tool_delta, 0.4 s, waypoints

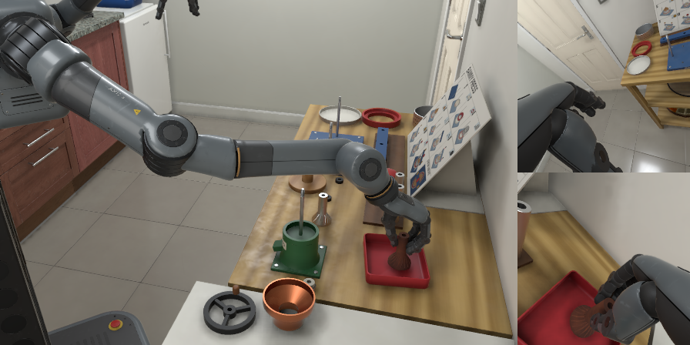R 294 635 812, 1 100 2, 100 -1 -1, 11, tips 18 33 123, 25 61 125, 6 60 124, -13 55 121. L -251 330 1545, 0 100 0, -88 0 -47, 96, tips 17 13 122, 29 -106 123, 6 -107 125, -18 -107 121. Camera 705, 0 50 87, 100 1 0

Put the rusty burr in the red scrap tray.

R500499506500500500489t502513496i499492497m500494497r500500500 L499501500
